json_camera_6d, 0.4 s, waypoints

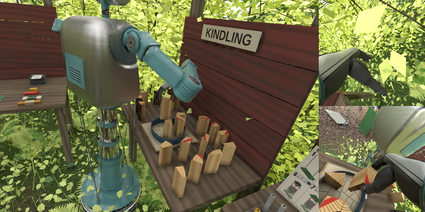R 43 -37 1030, -8 88 46, -100 -4 -8, 57, tips 16 10 125, 21 82 125, 5 82 126. L -464 -351 1581, -9 88 46, -21 43 -88, 96, tips 15 12 123, 21 -106 124, 4 -106 125. Base. Camera 1487, 8 -88 -46
{"right": {"position": [0.043, -0.037, 1.030], "rotation": [0.051, 0.465, -0.884, -0.996, -0.045, -0.081], "gripper": 0.057, "thumb": [0.016, 0.010, 0.125], "index": [0.021, 0.082, 0.125], "middle": [0.005, 0.082, 0.126]}, "left": {"position": [-0.464, -0.351, 1.581], "rotation": [0.974, 0.172, -0.150, -0.211, 0.433, -0.876], "gripper": 0.096, "thumb": [0.015, 0.012, 0.123], "index": [0.021, -0.106, 0.124], "middle": [0.004, -0.106, 0.125]}, "base": [0.000, 0.000, 0.000]}

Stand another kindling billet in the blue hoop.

{"right": {"position": [0.034, 0.015, 1.054], "rotation": [0.129, 0.467, -0.875, -0.989, -0.008, -0.150], "gripper": 0.043, "thumb": [0.017, 0.030, 0.123], "index": [0.021, 0.070, 0.124], "middle": [0.005, 0.073, 0.124]}, "left": {"position": [-0.464, -0.351, 1.581], "rotation": [0.974, 0.172, -0.150, -0.211, 0.433, -0.876], "gripper": 0.096, "thumb": [0.015, 0.012, 0.123], "index": [0.021, -0.106, 0.124], "middle": [0.004, -0.106, 0.125]}, "base": [0.000, 0.000, 0.000]}
